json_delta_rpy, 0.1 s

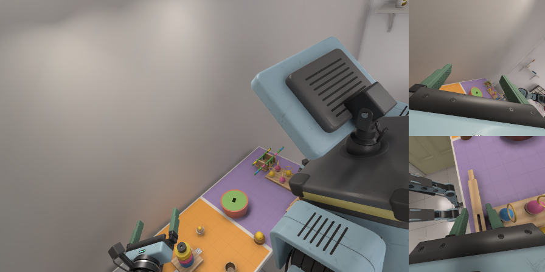R 301 -192 42, 3 63 -78, 100 -6 -1, 40. L 428 419 397, 70 -71 -7, -65 -68 34, 110. Base. Camera -16 535 951, 65 -49 -58, -68 -72 -16

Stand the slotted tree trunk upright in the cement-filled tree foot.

{"right": {"position": {"x": 0.2, "y": 3.6, "z": -5.2}}}
